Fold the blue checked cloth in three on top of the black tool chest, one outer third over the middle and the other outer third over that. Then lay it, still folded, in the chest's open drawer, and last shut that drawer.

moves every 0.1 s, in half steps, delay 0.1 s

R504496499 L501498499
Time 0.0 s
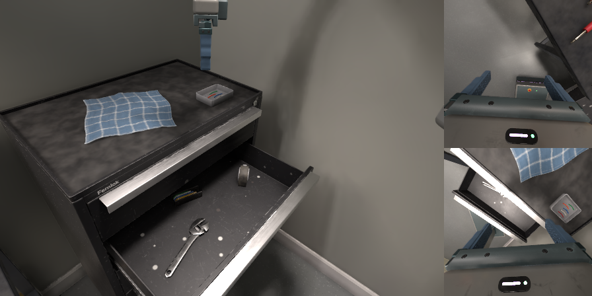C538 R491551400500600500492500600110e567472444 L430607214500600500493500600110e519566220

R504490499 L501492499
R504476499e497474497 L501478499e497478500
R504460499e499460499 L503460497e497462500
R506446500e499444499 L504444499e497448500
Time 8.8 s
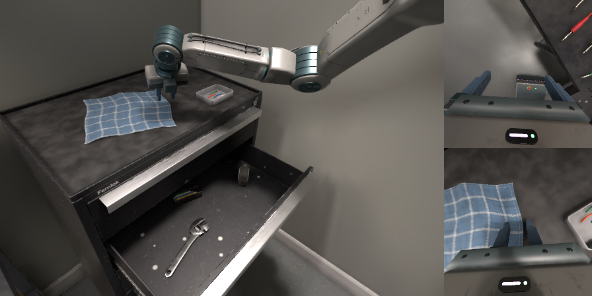C538 R459595435481587546592500539032e560559411 L430596214500600500493500600110e519555220

R501518496
R501514499
hold
hold
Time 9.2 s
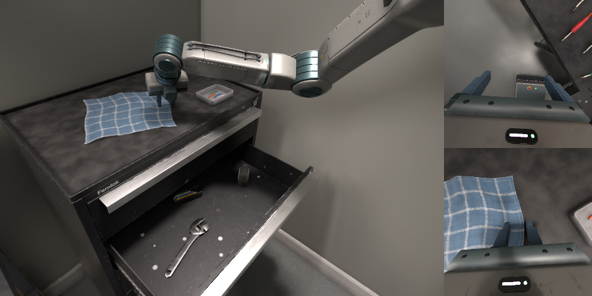C538 R459599434481587546592500539032e560560409 L430596214500600500493500600110e519555220

hold
hold
R501500499500500500468
hold
R504500499
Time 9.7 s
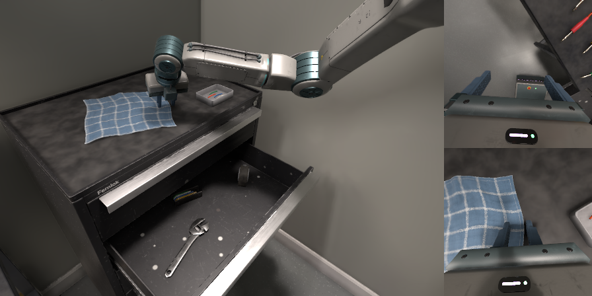C538 R459600434480587546592500539032e560561409 L430596214500600500493500600110e519555220

hold
hold
hold
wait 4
R503496500503500492500
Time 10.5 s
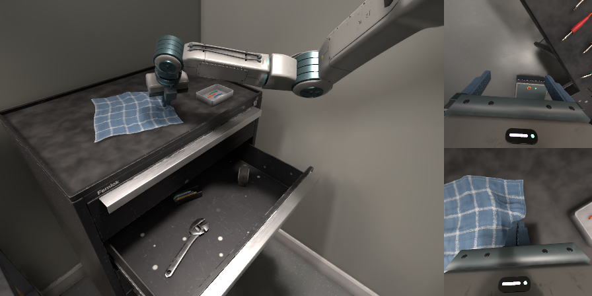C538 R459599434480586546592500539002e560560409 L430596214500600500493500600110e519555220

R503490500507500479500
R503482500513500468500
R504476499517500461500
R506474497519500459500
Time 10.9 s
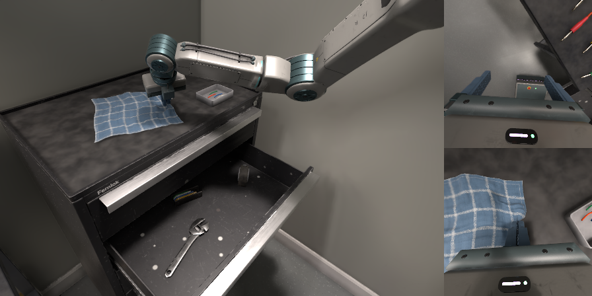C538 R459598434491586550591487539002e556562406 L430596214500600500493500600110e519555220

R509472497519500459500
R509474497519500459500
R507476496517500458500
R493478490517500458500
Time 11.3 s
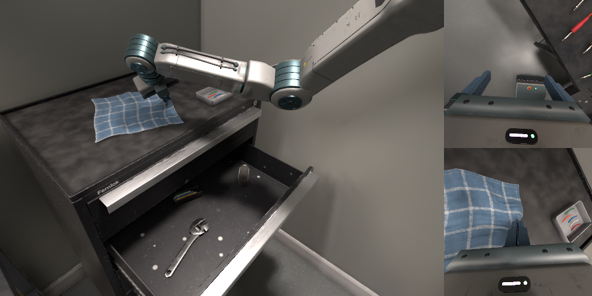C538 R460594434511580559585462536002e545563398 L430596214500600500493500600110e519555220

R469478480517500458500
R447480471519500459500
R434482467520500458500
R431492464516500468500
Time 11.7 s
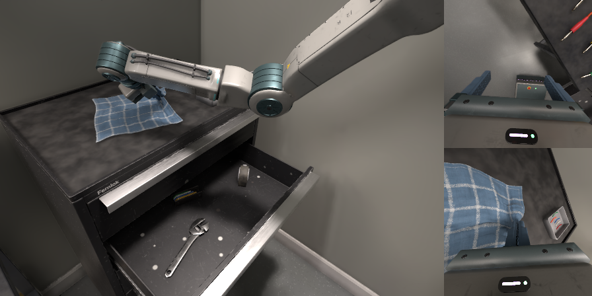C538 R454592431530569566573439531002e531562386 L430596214500600500493500600110e519555220

R431506461509498483500
R435518463500498500500
R441524465496498510500
R445518473494500517500
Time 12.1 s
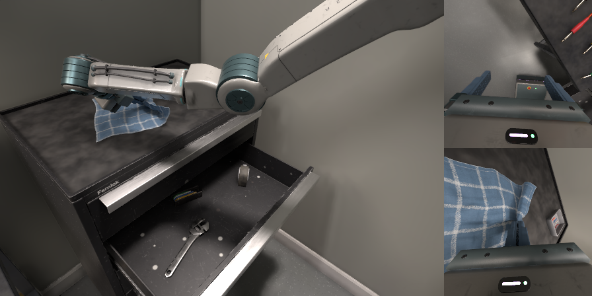C538 R442593425536562569566430528002e514553373 L429596214500600500493500600110e519555220

R448510481491500520500
R458500488493500518500
hold
R494496497497500506500
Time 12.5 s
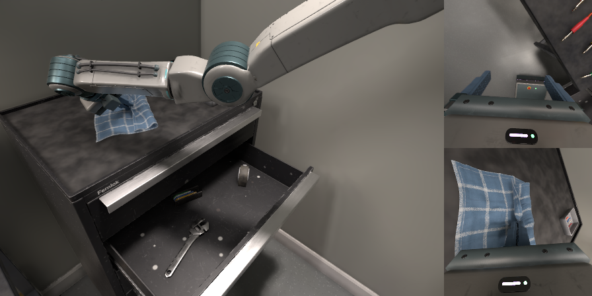C538 R433596422530568567573438530002e507547370 L430596214500600500493500600110e519555220

R503496500
hold
hold
hold
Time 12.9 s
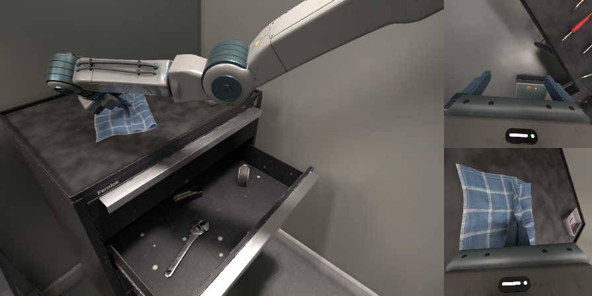C538 R433596422529569566573440531002e506546370 L430596214500600500493500600110e519555220

R503496497
R503496497500500500530
hold
hold
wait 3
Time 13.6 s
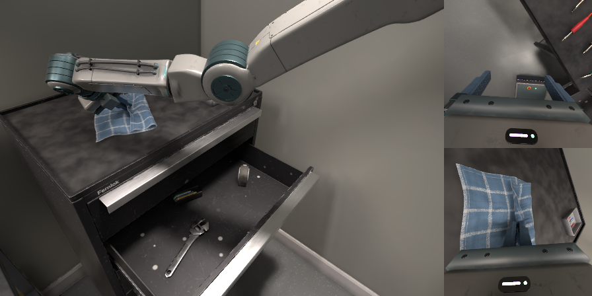C538 R433596422529569566573440531017e506546370 L430596214500600500493500600110e519555220

hold
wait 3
R500490497
R492478491
R482468484499500507500
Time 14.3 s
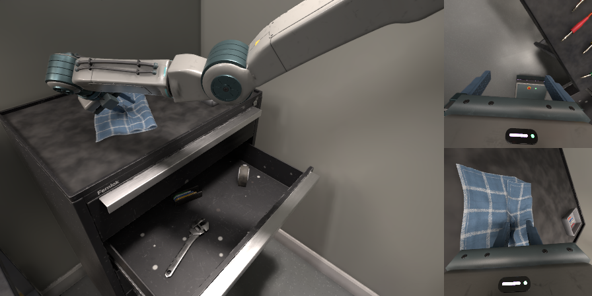C538 R433595422529569566573440531032e506546370 L430596214500600500493500600110e519555220

R473462476493500518500
R472462471488500531500
R469464469484500538500
R469468469483500542500
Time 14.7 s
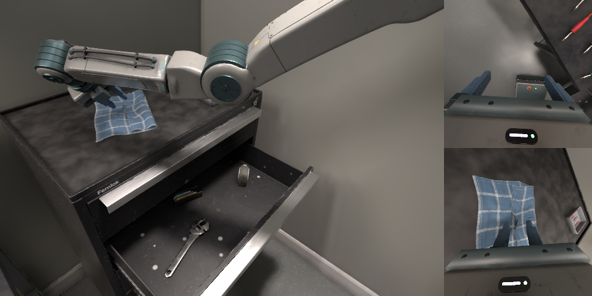C538 R428590418521575563580450533032e506546370 L429596214500600500493500600110e519555220

R471474467481500541500
R472482460483500542500
R472490452484500541500
R474500442483500542500
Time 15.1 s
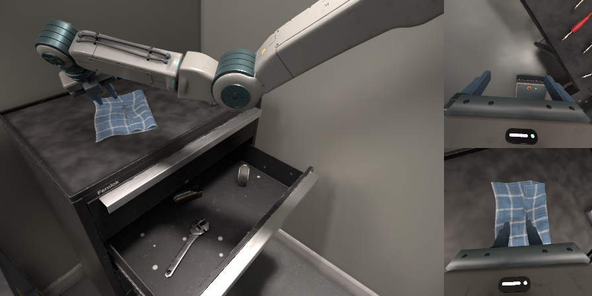C538 R422586413501584555589474537032e511551372 L430596214500600500493500600110e519555220

R477506436481500541500
R485508445486500534500
R492504466
R497500486497500508500
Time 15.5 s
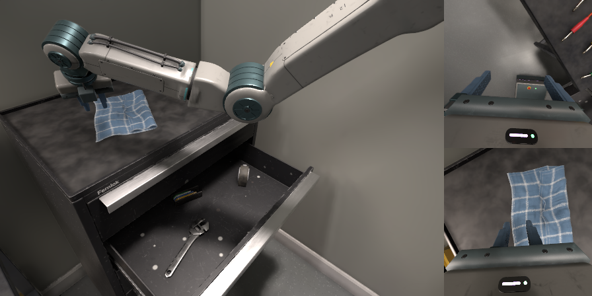C538 R418587403482587547592498539032e517557372 L430596214500600500493500600110e519555220

hold
hold
hold
hold
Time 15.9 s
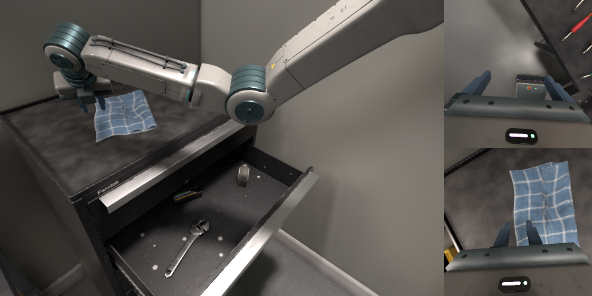C538 R418588402481587546592500539032e518558371 L430596214500600500493500600110e519555220

hold
R504522499
R503546500
R503558500
R501548499
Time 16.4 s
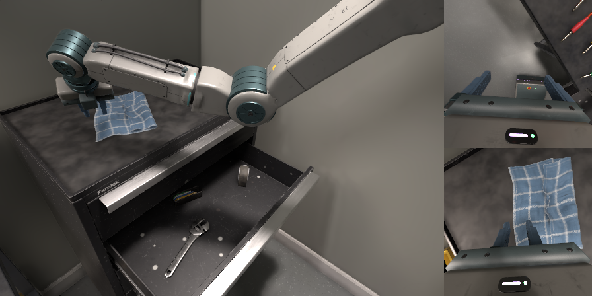C538 R418591402481587546592500539032e518558371 L430596214500600500493500600110e519555220

R501536499
R503528497
R504516499
hold
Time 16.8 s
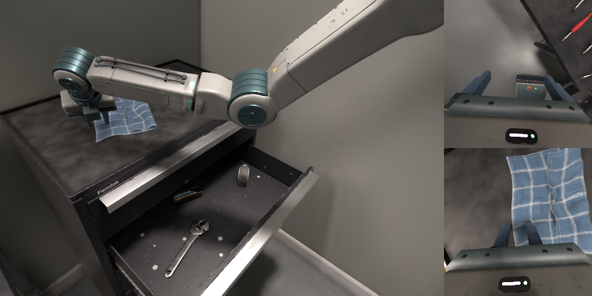C538 R418599402481587546592499539032e519559370 L430596214500600500493500600110e519555220

hold
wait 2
R501500499500500500468
hold
hold
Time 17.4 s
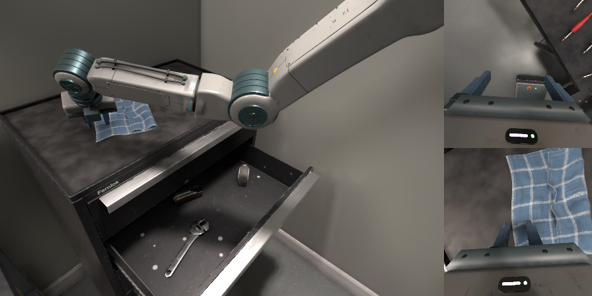C538 R418600402481586547592500539032e519559370 L430596214500600500493500600110e519555220

hold
hold
hold
hold
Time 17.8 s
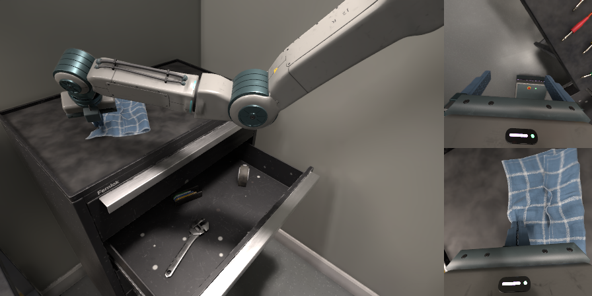C538 R418599402481586547592500539002e519559370 L430596214500600500493500600110e519555220

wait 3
R503496500496500507500
R503488503488500523500
R501480507484500535500
R501474510481500544500
R499472507481500546500
